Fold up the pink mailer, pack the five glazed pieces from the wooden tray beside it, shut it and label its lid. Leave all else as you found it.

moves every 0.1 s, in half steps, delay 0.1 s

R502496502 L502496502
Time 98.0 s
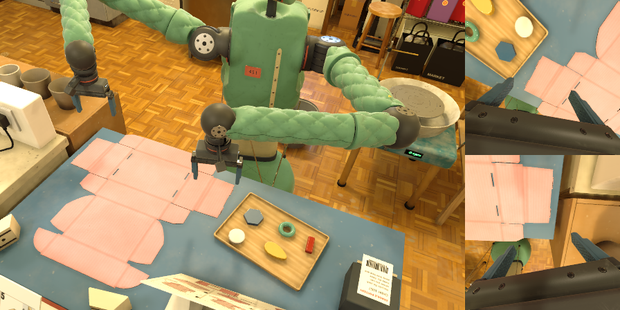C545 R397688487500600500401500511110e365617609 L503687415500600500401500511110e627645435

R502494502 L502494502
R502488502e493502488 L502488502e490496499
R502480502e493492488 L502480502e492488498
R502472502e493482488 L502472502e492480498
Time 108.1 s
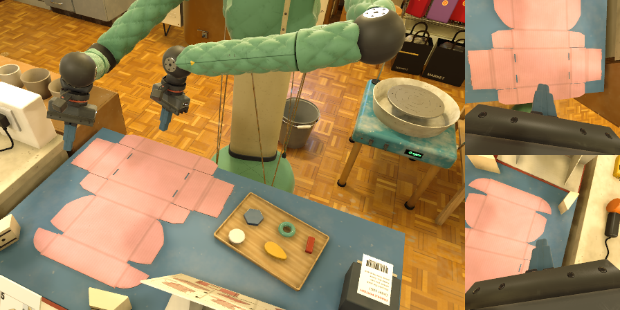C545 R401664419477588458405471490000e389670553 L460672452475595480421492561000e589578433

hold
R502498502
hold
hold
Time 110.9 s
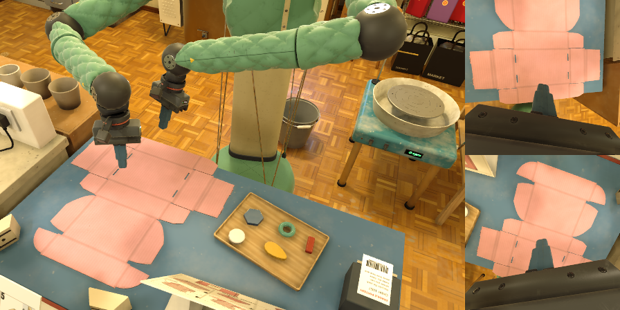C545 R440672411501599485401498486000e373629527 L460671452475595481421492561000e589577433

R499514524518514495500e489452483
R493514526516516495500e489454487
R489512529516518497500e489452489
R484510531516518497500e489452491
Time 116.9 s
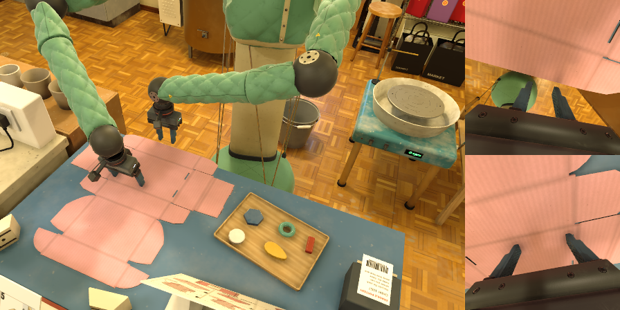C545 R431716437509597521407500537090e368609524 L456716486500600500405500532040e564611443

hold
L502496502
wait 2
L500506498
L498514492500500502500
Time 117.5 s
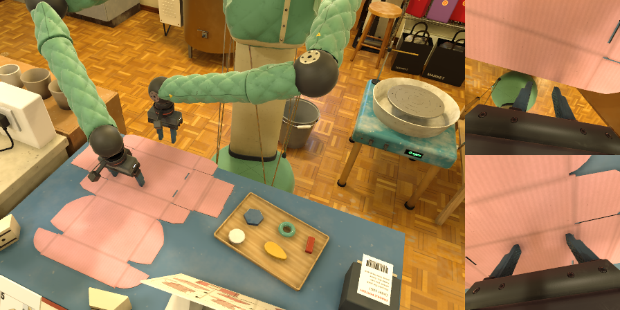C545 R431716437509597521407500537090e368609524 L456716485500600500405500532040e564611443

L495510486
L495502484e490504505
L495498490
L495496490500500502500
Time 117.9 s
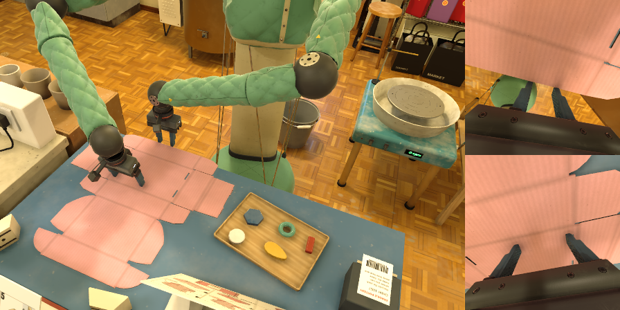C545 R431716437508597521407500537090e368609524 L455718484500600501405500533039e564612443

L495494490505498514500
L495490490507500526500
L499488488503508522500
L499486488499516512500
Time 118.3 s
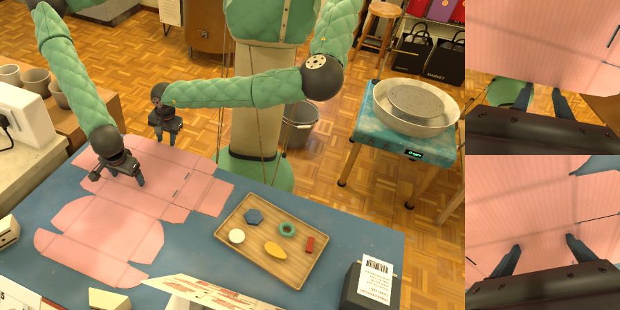C545 R431716437508597521407500537090e368609524 L455717483489599506408487536040e572615442

R509526514 L497482490492512506500
L495478488490504507500e496480496
L495478486490500507500
L495478486492500504500
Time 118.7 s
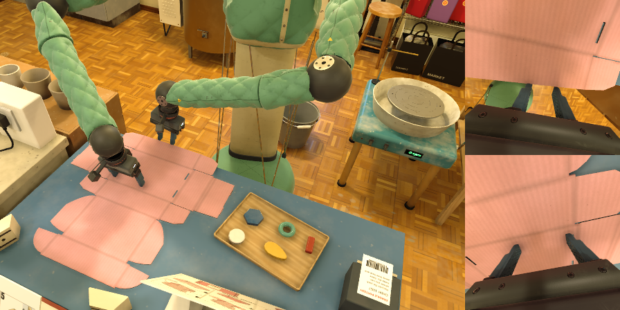C545 R431716437508597521407500537090e368609524 L455714483486599504410486541040e572612441

L495476486488496503500
L495474486484490503500
L491468478480490503500
L488464471476496501500
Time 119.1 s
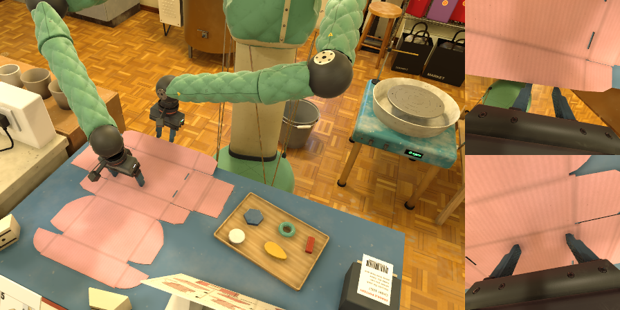C545 R431716437508597521407500537090e368609524 L454709481485599494408488537040e571607440

L484468459474498501500e466460504
L480480453476498499500e466466506
L479490445478498497500e462478510
L479500443480498495500e463486512
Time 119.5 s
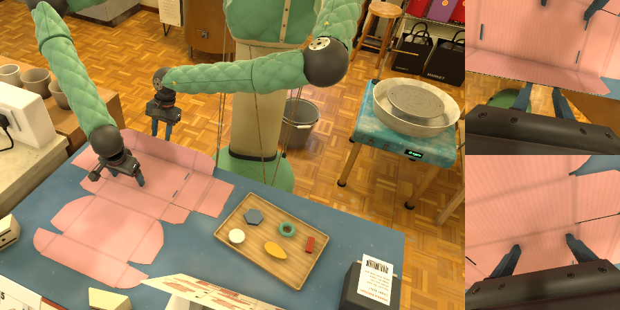C545 R431716437508597521407500537090e368609524 L451704473486597479408495538040e564599441

L479508445484498499500e469498512
L479510445488498501500
L484516455
L486522463496500502500
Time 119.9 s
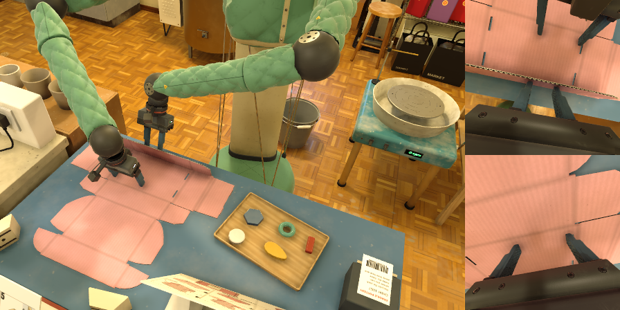C545 R431716437509597521407500537090e368609524 L446707461488594470407500537040e561599442

L491520476
L495512486
hold
L497508490
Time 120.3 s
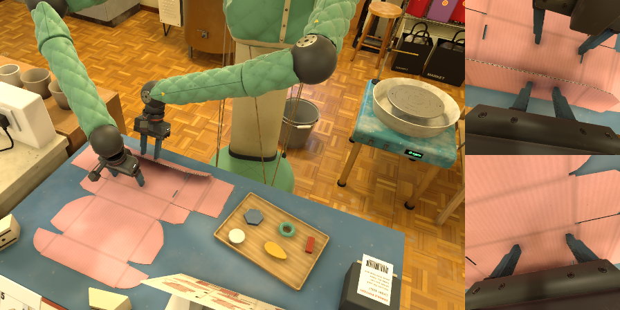C545 R431716437508597521407500537090e368609524 L445710458487594469407500537040e560601443

hold
hold
hold
hold
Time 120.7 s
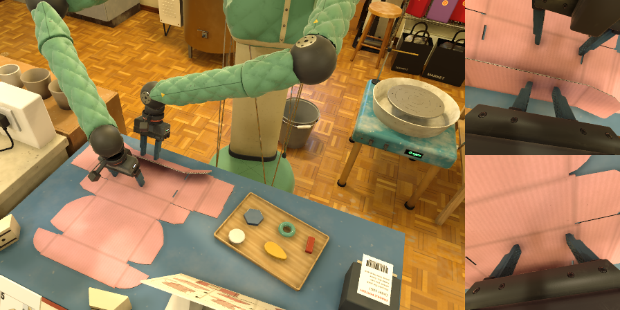C545 R431716437508597521407500537090e368609524 L445710458487594469407500537040e560602443

L507484512498500502500e496492500
L516468531496500502500e498482498
L527470553494500502500e500486498
L539482564494500502480e502492498
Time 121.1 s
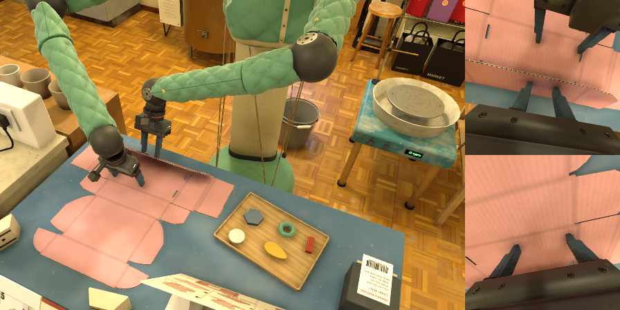C545 R431716437509597521407500537090e368609524 L447706462487594467407500537040e561598442

L559494553496500502500e522496491
L574500532496500502470e537500486
L577506508496500502500e547502484
L568510491498500500490e543502486
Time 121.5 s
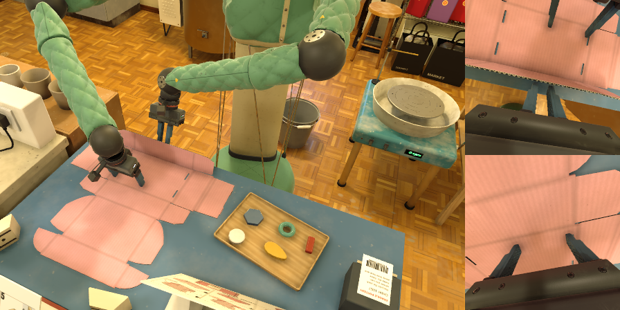C545 R431716437509597521407500537090e368609524 L459706471485592464407499537010e568597439

L561510483498500500500e545500486
L563512479e551502485
L574518468498500500500e561504485
L588526453496500502500e573502484
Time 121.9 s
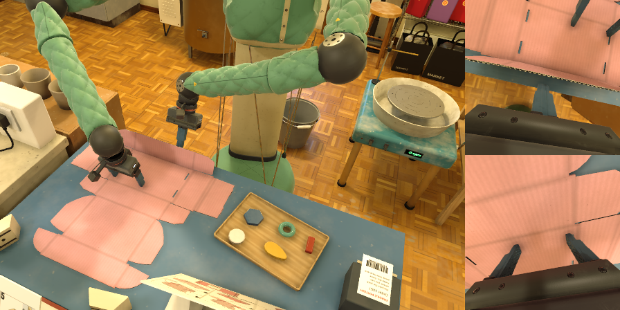C545 R431716437509597521407500537090e368609524 L476709466485591462407500537000e581596436

L591526447494500502500e581498484
L588522449496500502500e581504488
L564512459498502508500e578502490
L538500466503506514500
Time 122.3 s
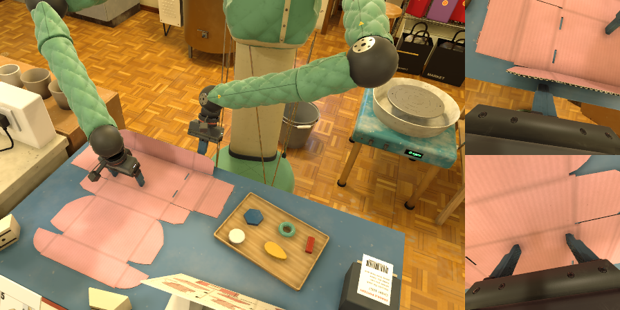C545 R431716437508597521407500537090e368609524 L492714457482590460407499538000e599596433

L512492455505506514500
L491490442507504512500e534494498
L473490439511504509500e510482497
Re511512481 L457488450512506505500
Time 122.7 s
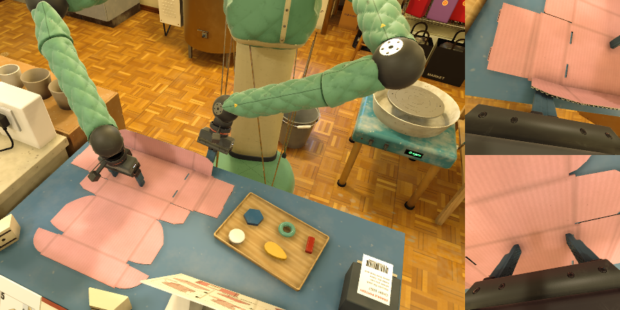C545 R431716437508597521407500537090e368609524 L492713445472590466410487541000e607593432

L438486467516506501500
L425482486518506499500
L430488508520506499500e436494505
L439494523520506501500e450500505
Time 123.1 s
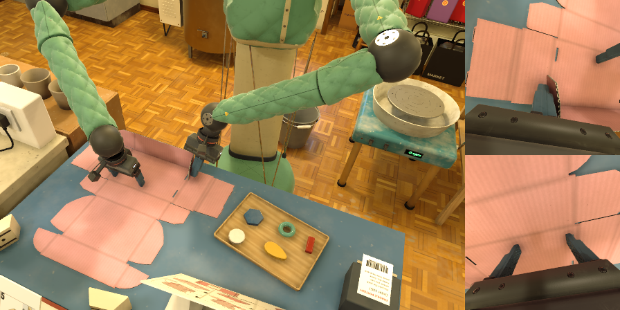C545 R431716437508597521407500537090e368608524 L480711440471593477411482543000e597589433

L454500538516506503500e456512506
L466504548512504501500
L480504549506502502500
L492510542504502502500
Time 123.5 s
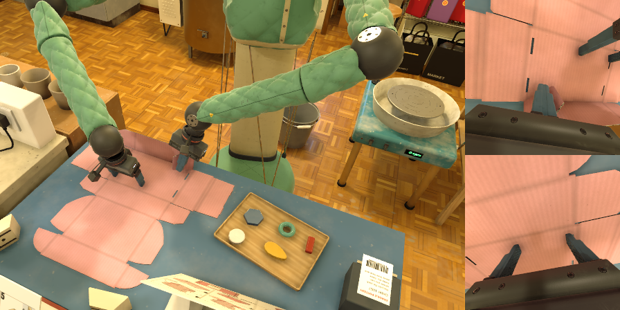C545 R431716437509597521407500537090e368608524 L470711448469594488413477544000e591591433

L498500508498502502500
L508490468490498503500e500496500
L537486440480494501500e524484495
L560490429476492499500e536486494
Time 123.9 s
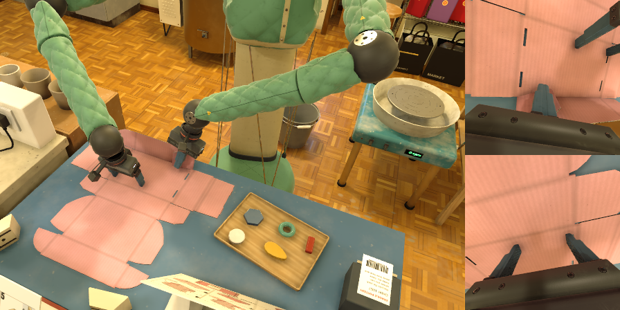C545 R431716437509597521407500537090e368608524 L472711444468593481413479544000e593590433

L560494421490494493500e530476494
L544496414503500486500e504468500
L531502410511502481500e490474501
L523500409513502483500e484490501
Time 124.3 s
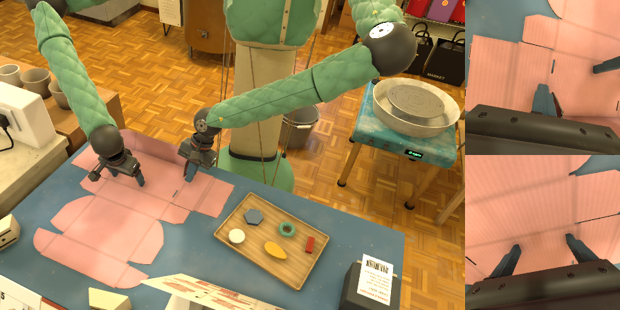C545 R431716437509597521407500537090e368607524 L482710429475595479411486543000e597583432

L521506407515502483500e486512503
L513502405515504483500e480526503
L506506418513504483500
L500518430513502481500
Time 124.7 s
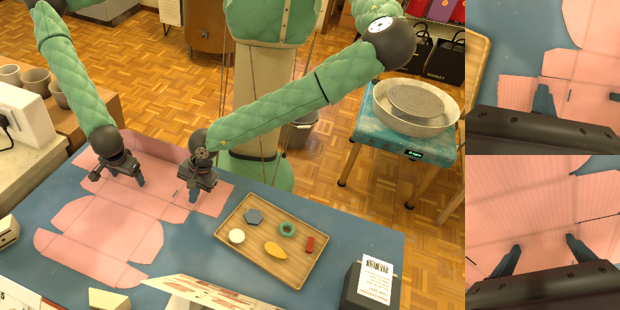C545 R431716437508597521407500537090e368607524 L486712407489599492411493544000e595586433

L495516448513502481500
L496516470511502483500
L497510488507502490500
hold
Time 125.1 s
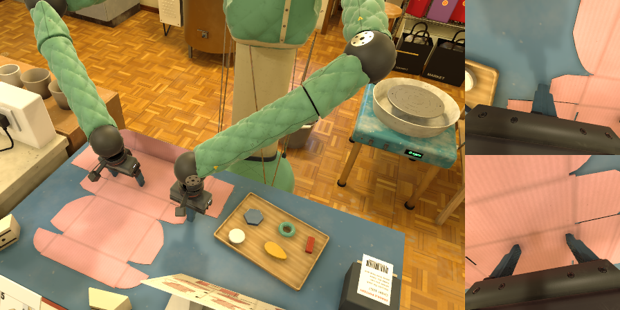C545 R431716437509597521407500537090e368607524 L485716399499600500411499545000e587594434

hold
hold
L500506500
L498512502498500500500
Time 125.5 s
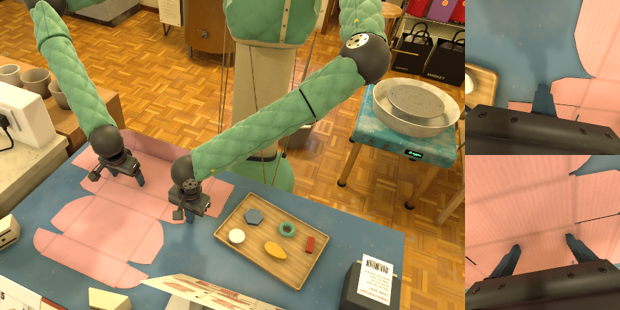C545 R431716437508597521407500537090e368607524 L485716399500600501411500545000e587595434

L492508506
L488502507498500502500e474512505
L488502507e476514505
L494500504498500502500
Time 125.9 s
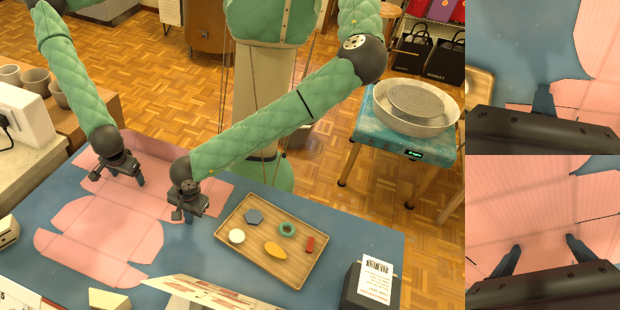C545 R431716437508597521407500537090e368608524 L483717399500600499411500545000e585594435

L498498504492500504500
L498494504482500509500
L498492504475500511500e512494497
L496490504473498513500e520506497
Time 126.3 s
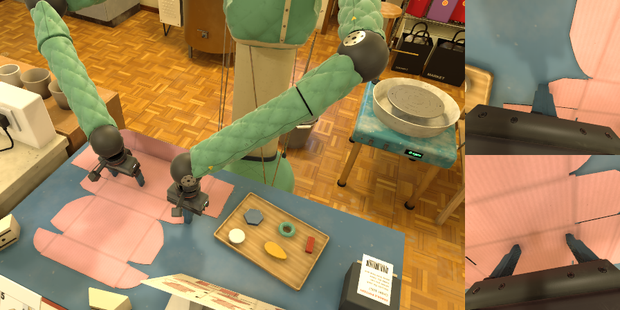C545 R431716437509597521407500537090e368608524 L483717399497599490411501545000e587591434

L496488504473492515500e514504497
L494486506477486515500
L492482508489482513500
L491480511501484510500
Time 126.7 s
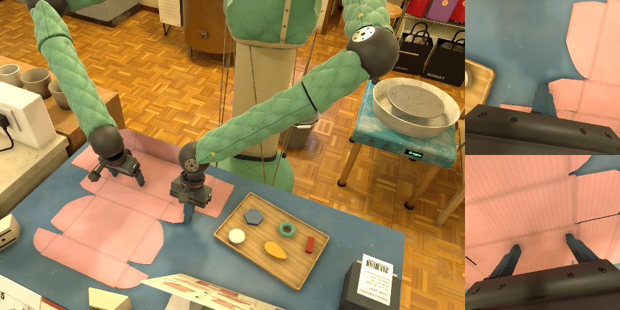C545 R431716437509597521407500537090e368608524 L482715399490595471407501538000e590589433

L489476511506496508500
L485470511510508507500
L477464515511510511500e510500499
L469464518509506514500
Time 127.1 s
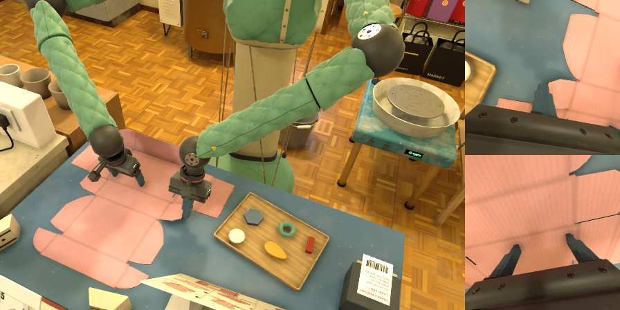C545 R431716437509597521407500537090e368607524 L481710400485596475407495536000e593587433

L461468522507502514500
L453480524507500516500
L449492525507500516500
L449496523505500514500e478530505
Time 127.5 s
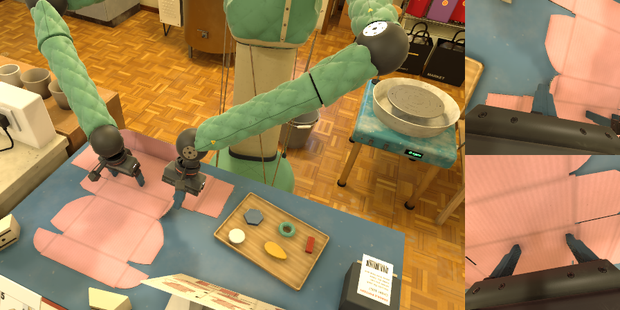C545 R431716437508597521407500537090e368607524 L472704404475595480408484537000e593588433

L451504525505500514500e468536506
L451510523505500514500e472542507
L457520520505500514500e476550509
L463530518505500514500e481556511
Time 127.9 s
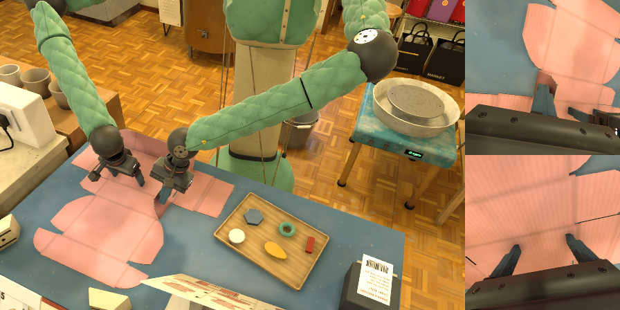C545 R431716437509597521407500537090e368608524 L460707409465592483411473536000e589594434

L473538515505500512500e483558511
L480538509505500510500e483554511
L490528507502500506500
L496516504
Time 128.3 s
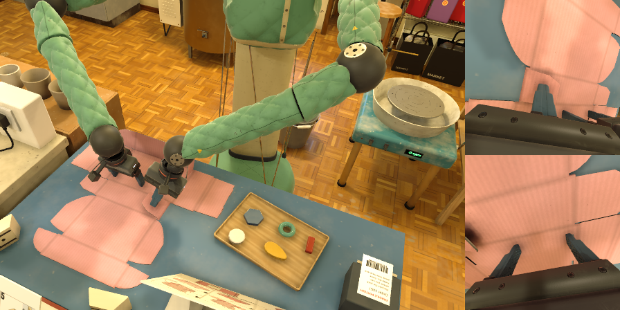C545 R431716437509597521407500537090e368608524 L455714410459590486413466535000e587602435

hold
hold
L512484499498500492500
R509522512 L524458497495500484500
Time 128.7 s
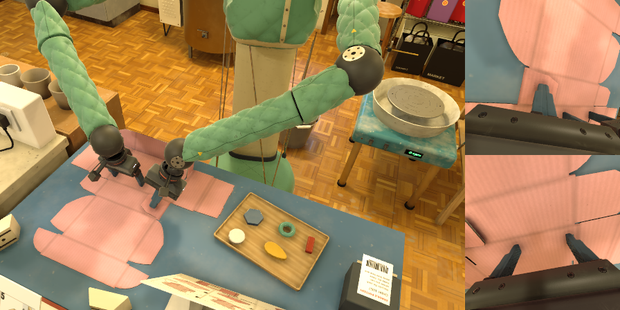C545 R431716437508597521407500537090e368608524 L456714410461591485412468535000e587602435

R504502506 L532430494493500478500e492432494
R498476504502500500497 L534420502493500476520e480424495
R477452521492500502500 L523426527495502474500e468430502
R458438544482500505472 L511450558499502472540
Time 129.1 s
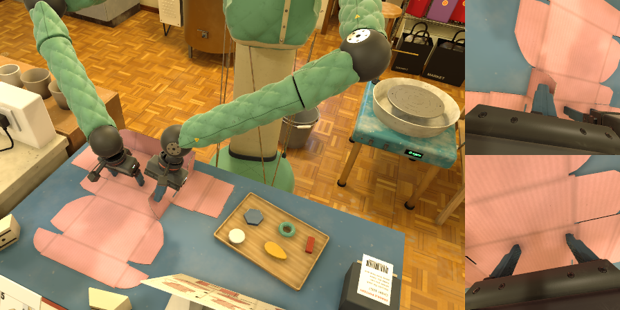C545 R430714437508597522407500537088e366606528 L461702410474595482409482536008e585585434

R451434565478500505500 L492482581499500472540
R462448574480500507472 L481522591501500476540e415518522
R474456577478500507500 L476550583503500484531e419540524
R488466583478500507472 L481566565506500492500e439558521
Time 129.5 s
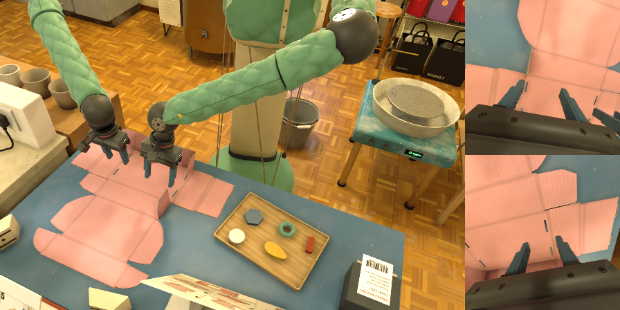C545 R420702451504600506407501537038e357597550 L458701426491598482407499537089e571583437

R501474588480500507500 L488566549506500496500
R513482591480500507484 L494556532e477574513
R517482591478500507500 L497534516e490560509
R517484595478500507500 L500526508e488546509
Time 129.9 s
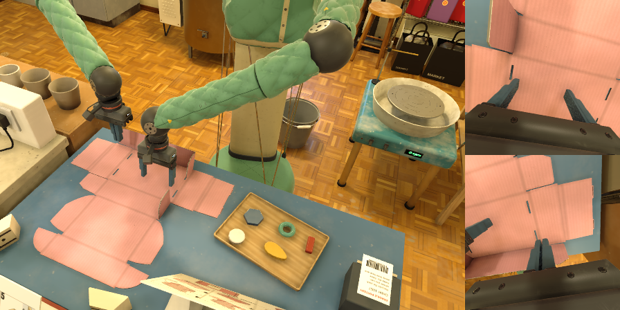C545 R421696472498599488407503537000e353591573 L455715435494599485407500537090e567594439

R515488593480500505500 L500524504e483534511
R513500587480500505500 L500526504
R507534560478500507500 L500528504
R499566528480500507500
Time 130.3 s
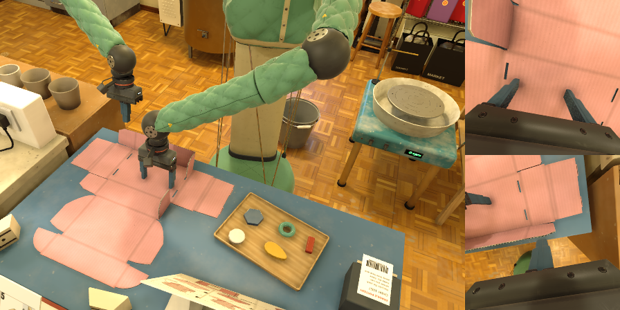C545 R423695489494596474407504536000e353586588 L455716435494599484407500537090e566596440

R494576492480498505500
R492568470478500505500
R492552468478500507500
R495532476480500507500
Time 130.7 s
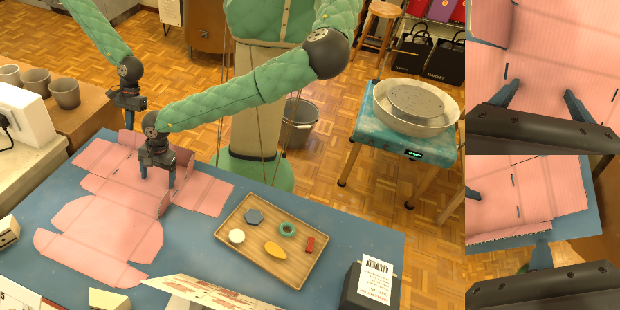C545 R421711486491591459407506535000e353591582 L455716435494599485407500537090e566596440

R497514488488500505500 L500528506
R500502498
hold
hold
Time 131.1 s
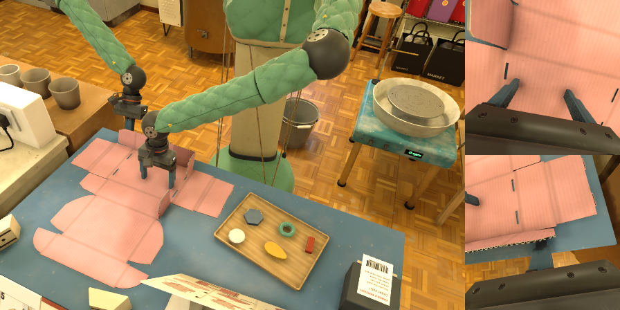C545 R421714484488587453406506534000e353593581 L455716435494599485407500537090e566596440

hold
hold
R500498500
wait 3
R483492475496498494500
R467488450495496490500
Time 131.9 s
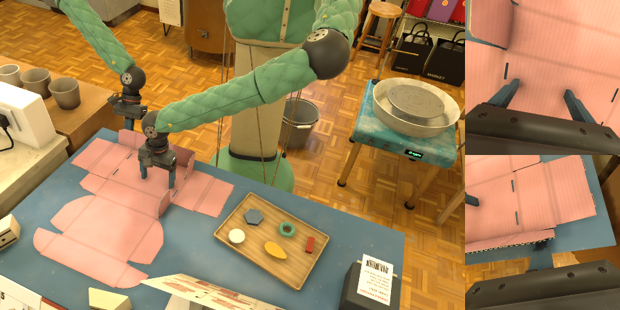C545 R419714482490587452406508534000e353592581 L455716435494599485407500537090e566596440

R473486435501496488500
R495486432505496486500
R520482429509494488500
R541482438513494489500
